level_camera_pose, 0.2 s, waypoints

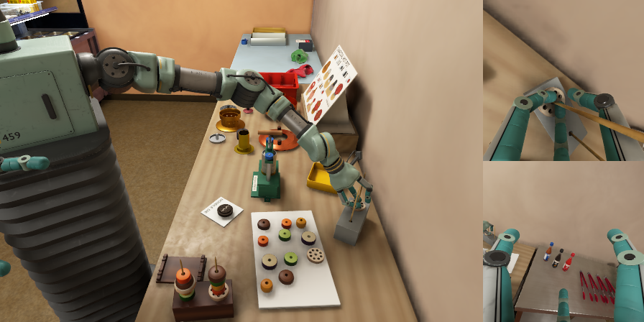R -306 258 275, 98 7 -18, -19 14 -97, 142, tips 0 -82 147, 71 41 147, -71 41 147. L 373 671 733, 63 76 -15, 68 -63 -38, 19, tips 0 16 147, 11 -15 147, -11 -13 146. Base. Camera 764, -1 57 82, 100 2 0
R423565319598507482481514403142t500500500i500500500m500500500 L593668433563576485568437462019t500500500i500500500m500500500 B500500500

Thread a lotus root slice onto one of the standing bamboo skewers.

R424565319598507482481514403142 L592669433562578486568439460063t500500499i512481504m473468504
